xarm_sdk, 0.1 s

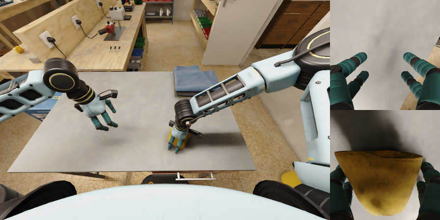R 325 -66 139, 0 0 -100, -89 45 0, 112, tips 19 -66 131, 19 66 131, -19 66 131, -19 -66 131. L 357 229 266, 0 -14 -99, -94 -34 5, 58, tips 19 37 131, 19 -37 131, -19 -37 131, -19 38 131. Base. Head 0 55. Camera 125 1 662, 57 0 -82, 0 -100 0
right.set_servo_cartesian([325.3, -66.4, 139.2, 179.9, 0.0, -116.7])
right.set_gripper_position(850)
right.move_thumb(18.8, -66.2, 131.0)
right.move_index(18.6, 65.7, 131.1)
right.move_middle(-18.6, 66.1, 131.0)
right.move_ring(-18.6, -66.2, 131.3)
left.set_servo_cartesian([356.6, 229.1, 265.9, 177.3, -7.6, -69.7])
left.set_gripper_position(444)
left.move_thumb(19.0, 37.5, 131.4)
left.move_index(18.6, -37.1, 130.9)
left.move_middle(-18.6, -37.3, 131.4)
left.move_ring(-18.6, 37.6, 131.1)
base.move(0.0, 0.0, 0.0)
head.move(-0.1, 54.9)

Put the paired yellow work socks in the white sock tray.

right.set_servo_cartesian([325.2, -66.6, 132.3, 179.9, 0.0, -116.7])
right.move_thumb(18.8, -66.4, 130.9)
right.move_index(18.6, 65.7, 131.3)
right.move_middle(-18.6, 65.5, 131.3)
right.move_ring(-18.6, -65.6, 131.2)
left.set_servo_cartesian([356.7, 229.1, 265.9, 177.2, -7.6, -69.7])
left.move_thumb(19.0, 38.0, 130.9)
left.move_index(18.6, -37.7, 130.9)
left.move_middle(-18.6, -37.9, 130.8)
left.move_ring(-18.6, 38.0, 131.0)
base.move(-0.1, -0.2, 0.0)
